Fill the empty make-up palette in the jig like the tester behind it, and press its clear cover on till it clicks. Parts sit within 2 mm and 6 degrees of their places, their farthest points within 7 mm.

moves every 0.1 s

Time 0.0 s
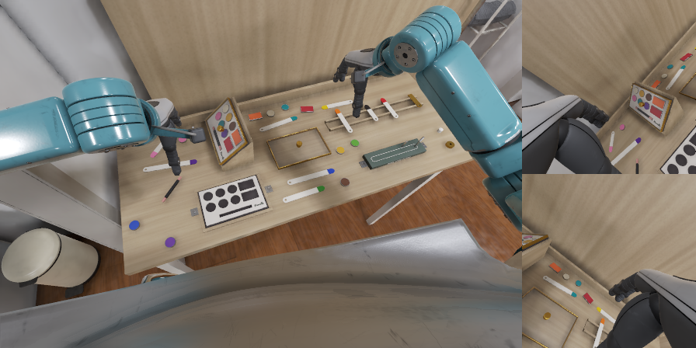C561 R554602363500600500481500598096t515488623i521606624m504606625e604580288 L460597323500600500519500402096t515512623i521394624m504394625e395557278

hold
Lm500502500
Li498500500m500519499
Li496500500m500544485
Li495500500m501555462
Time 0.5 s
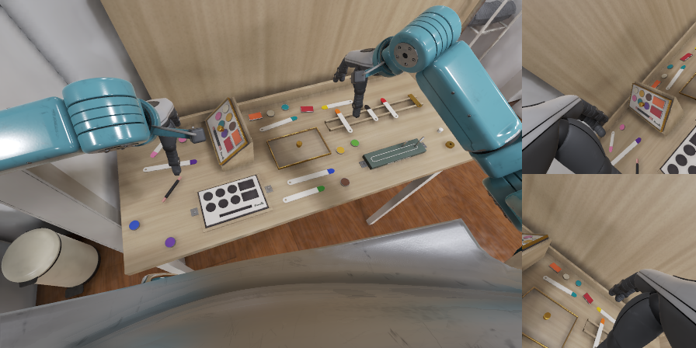C561 R554602363500600500481500598096t515488623i521606624m504606625e604580288 L460597323500600500519500402092t515512623i519394624m504416623e395557278

Lm502541456
Li498500500
Lm501504487
Lm501501493
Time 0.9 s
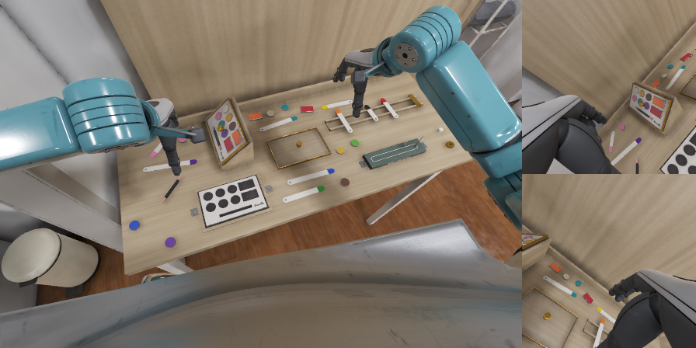C561 R554602363500600500481500598096t515488623i521606624m504606625e604580288 L460597323500600500519500402071t515512623i516395624m506456579e395557278

Li500501500m500500495
L498504501500498500500t500494501i500506501
L495511502500496500500t500489501i500511501
L492518503500493500500t500488501i500514498
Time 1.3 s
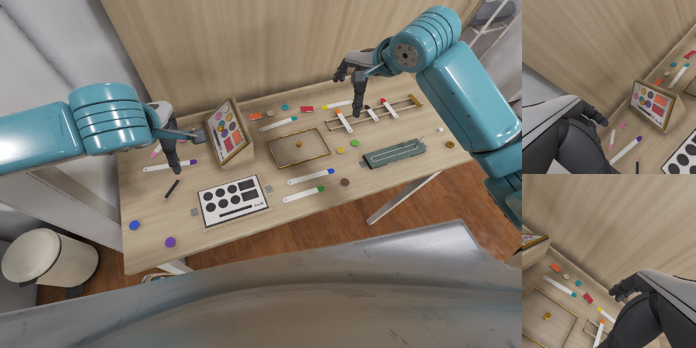C561 R554602363500600500481500598096t515488623i521606624m504606625e604580288 L459600324500600500523500403059t515504624i516404625m506456574e395558277

L490524504500491500500t500489499i499514492
L489527505500489500500t500489494i500514485
L488527505500489500500t500488485i501512485
L488527505500489500500t500489484i501510491
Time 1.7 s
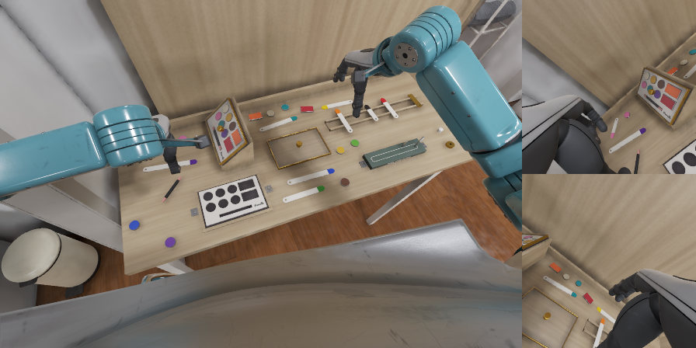C561 R554602363500600500481500598096t515488623i521606624m504606625e604580288 L454611326500600500538500407034t516488615i516423609m506456574e395564275

L488528505500489500500t500491488i501510497
L488528505501489500500t501489494i501510499e503510496
L488527505501489500500t501490498i501505500e503509497
L489527504500489500500t502489500i501505500e505510497
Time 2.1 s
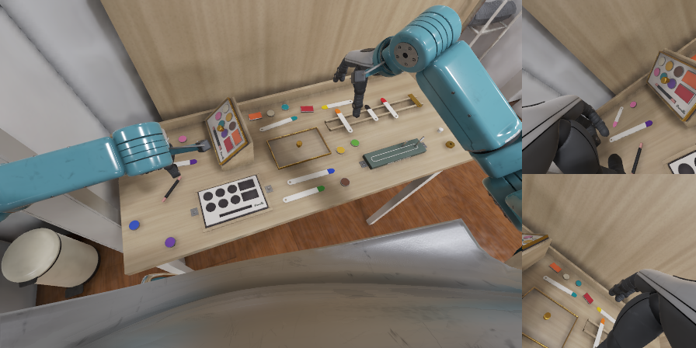C561 R554601363500600500481500598096t515488623i521606624m504606625e604580288 L449621328500600500551500414018t516478606i517432608m506456574e396568273

L489527504500489500500t500496498i501506497m500500499
L488527505500490500500t500504500i500503500m501500500
L488527505500490500500t500501500m501500500
L488527505500489500500t501498501m500500501
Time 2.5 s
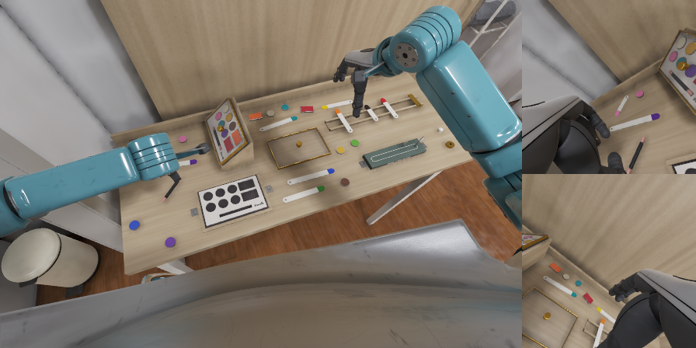C561 R554602363500600500481500598096t515488623i521606624m504606625e604580288 L444634330500600500565500424014t517475606i518436608m507456574e399573271

L488527505500489500500
L488527505500489500500t500496498i501504498m499500500
L489528505501489500500t500498500i500500499e510509500
L488527505501489501500i500499500
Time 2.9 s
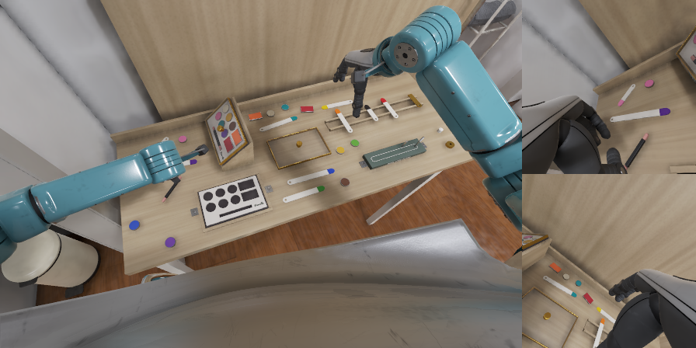C561 R554602363500600500481500598096t515488623i521606624m504606625e604580288 L439646332500600500576500436009t518471606i518437607m506457574e403578271

L488528504500489500500
L489528504500489500500
L489528505500490500500
L489529505500490500500
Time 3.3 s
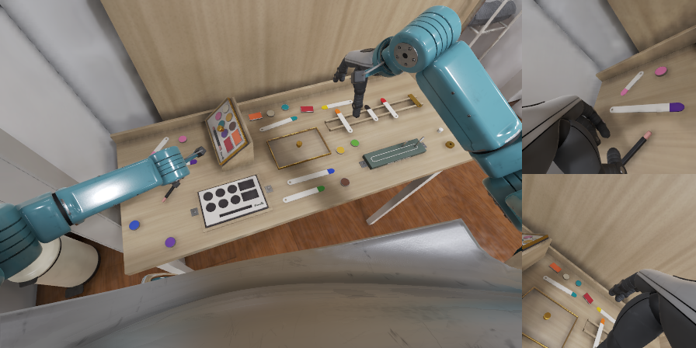C561 R554602363500600500481500598096t515488623i521606624m504606625e604580288 L434658334500600499586499448009t518470607i518435608m506457574e409582271

L490530504500491500500
L492527503501493500500
L495522502501496500500e513505503
L498514500
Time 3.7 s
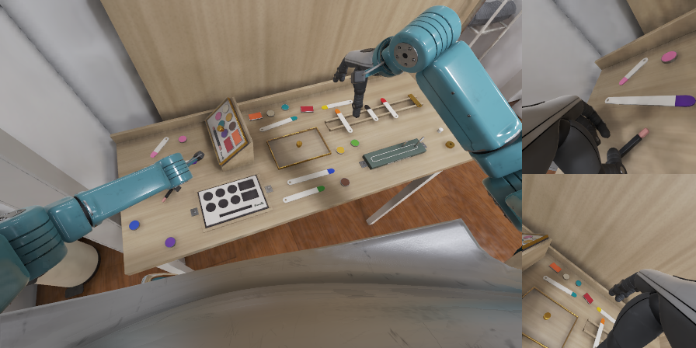C561 R554602363500600500481500598096t515488623i521606624m504606625e604580288 L431669335500600500590500456009t518470607i518435608m506456574e416586271

L500505500
hold
L500500500
hold
L500504500
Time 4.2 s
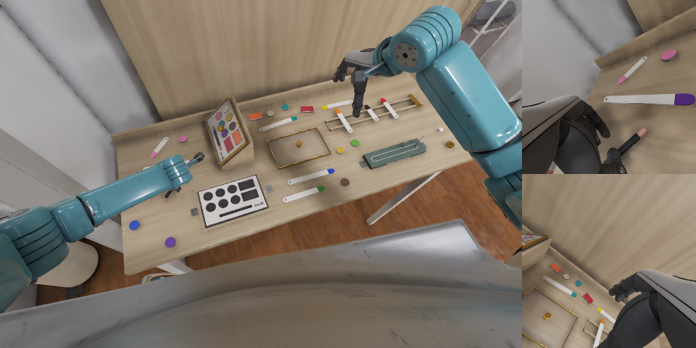C561 R554602363500600500481500598096t515488623i521606624m504606625e604580288 L431669335500600500590500456009t518470607i518435608m506456574e416586271

L501510500
L501514500
L501513500500500501500
L500510500t500495499i500505500
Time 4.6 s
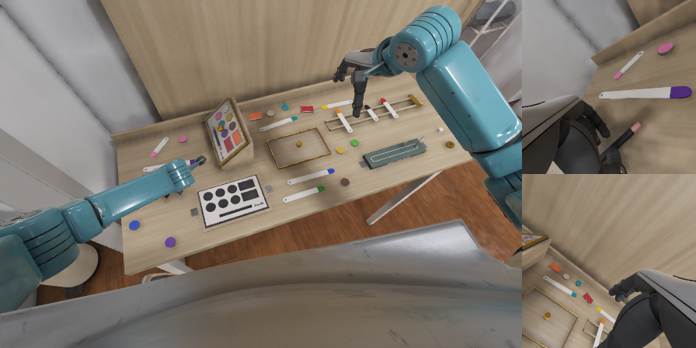C561 R554602363500600500481500598096t515488623i521606624m504606625e604580288 L431674335500600500590500456009t518470607i518435608m506456574e420588272

L500508500
L500505500t500496500i500505500
Li501505500
Lt500499500
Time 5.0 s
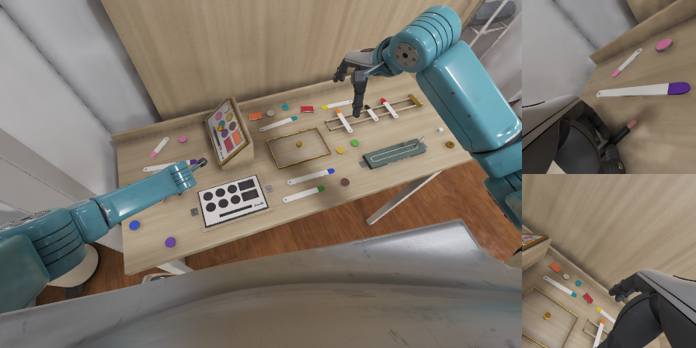C561 R554602363500600500481500598096t515488623i521606624m504606625e604580289 L431676336499600500590501456002t518466606i518441607m506457574e422588272

Lt500498500i501504500
L500502499t500498500i500504500
Lt500497500i500504500
Lt500501499i500501500
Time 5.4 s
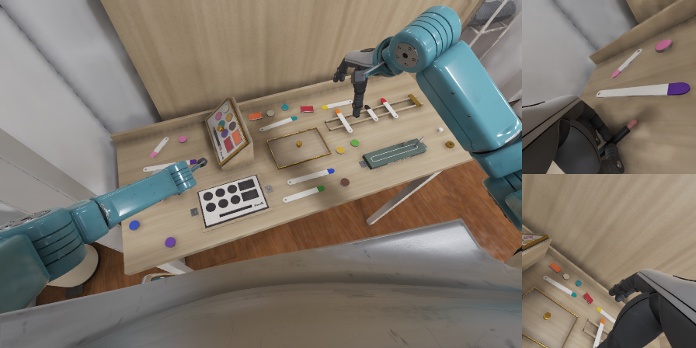C561 R554602363500600500481500598096t515488623i521606624m504606625e604580288 L431676336499600500590501456000t518464606i519444607m506457574e422588272

Lt500499498i500502499m500500498
Lm500500497
L501498499t500497499i500503499m500500497
L501491499m500500497
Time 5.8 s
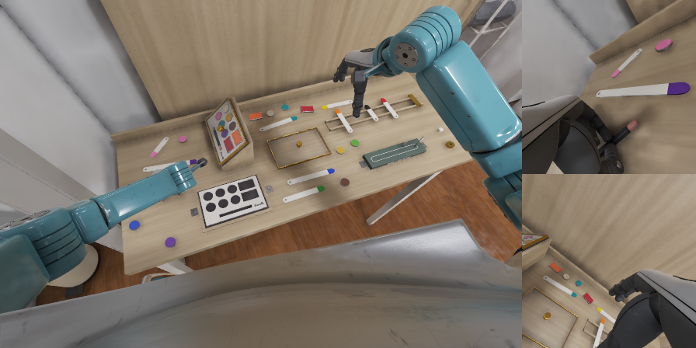C561 R554602363500600500481500598096t515488623i521606624m504606625e604580288 L431676335499600500590501456000t517465605i519445607m506457571e422588272

L504481498500502500500t501497499m500500497
L512473496500505500500t501496499m500500497
L524475492500510500500m500500497e485493499
L536483487499515500500m500500497
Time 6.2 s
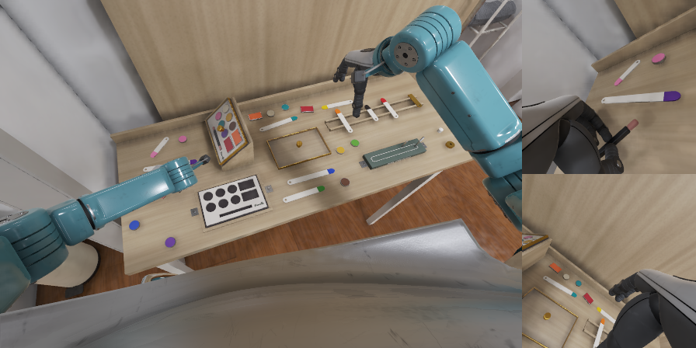C561 R554602363500600500481500598096t515488623i521606624m504606625e604580288 L435668334499600500587501451000t518464606i519445607m506456568e416586271

L543491484499519500500
L546497484500520499500t500497499m500499498
L546499484500520499500
L546500484500520500500e510503502
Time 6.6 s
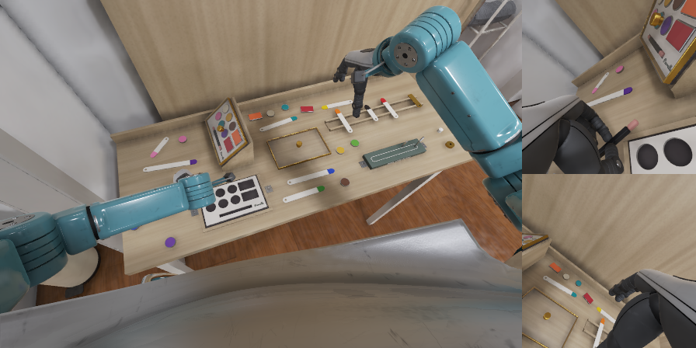C561 R554602363500600500481500598096t515488623i521606624m504606625e604580288 L455664327500600500568500427000t518464606i519445608m506456565e417588270

L546500484500520500500e512502504
L546501484500519500500e514503503
L543504485500518500500e516505502
L540507485499518499500e517505501
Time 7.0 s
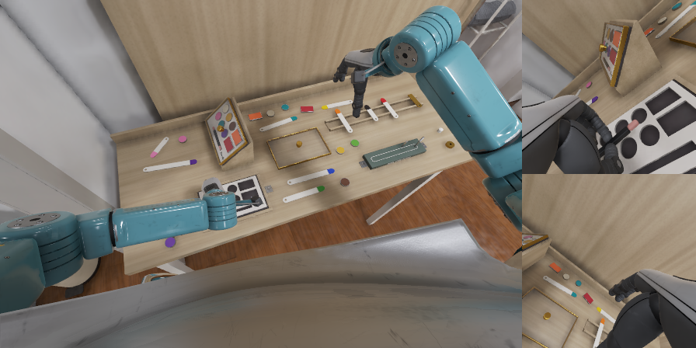C561 R554602363500600500481500598096t515488623i521606624m504606625e604580288 L472664321499600500548501412000t517464606i519445608m506455565e423589271

L530511489499514499500e515505499
L517516494500507500500e513505498
L507514497500503500500
hold
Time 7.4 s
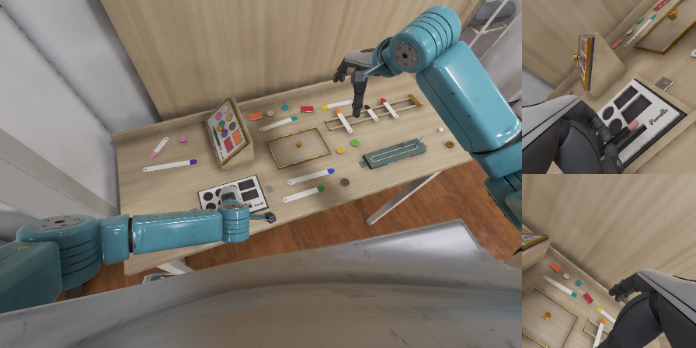C561 R554602363500600500481500598096t515488623i521606624m504606625e604580288 L483670317500600500533500406000t517464606i519445608m506455565e429591271

L500501500
hold
hold
L500502500500499500500
L500506500500497500500
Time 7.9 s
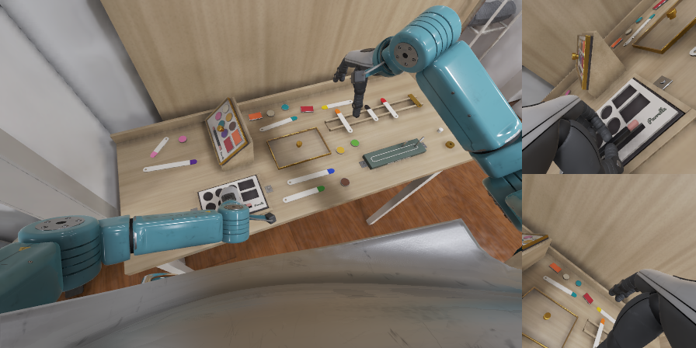C561 R554602363500600500481500598096t515488623i521606624m504606625e604580288 L483671317500600500534500406000t517464606i519445608m506455565e429591270

L500507500
L500506500i501503498
L500504500t500499499i500502499
L500503500t500501500i500499500
